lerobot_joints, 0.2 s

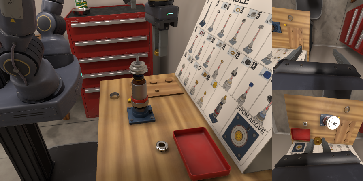R joints 3 18 2 85 -21 77 -4, 470 -293 281, 0 0 -100, -15 99 0, 28. L joints -14 17 3 83 -20 86 20, 452 184 342, 0 0 -100, 0 100 0, 110. Torso joints 504. Base. Camera 337 -831 481, 9 85 -52, 99 -14 -5
{"right_j1.pos": 2.5, "right_j2.pos": 18.2, "right_j3.pos": 2.1, "right_j4.pos": 85.5, "right_j5.pos": -21.2, "right_j6.pos": 77.1, "right_j7.pos": -4.2, "right_grip.pos": 26, "left_j1.pos": -14.2, "left_j2.pos": 17.1, "left_j3.pos": 3.0, "left_j4.pos": 83.2, "left_j5.pos": -20.1, "left_j6.pos": 86.1, "left_j7.pos": 19.6, "left_grip.pos": 100, "t1.pos": 503.8, "forward.pos": 0.0, "left.pos": 0.0, "turn_left.pos": 0.0}

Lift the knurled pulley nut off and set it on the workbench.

{"right_j1.pos": 3.4, "right_j2.pos": 20.1, "right_j3.pos": 0.4, "right_j4.pos": 86.0, "right_j5.pos": -21.3, "right_j6.pos": 73.6, "right_j7.pos": 0.8, "right_grip.pos": 0, "left_j1.pos": -14.2, "left_j2.pos": 17.1, "left_j3.pos": 3.0, "left_j4.pos": 83.1, "left_j5.pos": -20.1, "left_j6.pos": 86.1, "left_j7.pos": 19.6, "left_grip.pos": 100, "t1.pos": 503.8, "forward.pos": 0.0, "left.pos": 0.0, "turn_left.pos": 0.0}
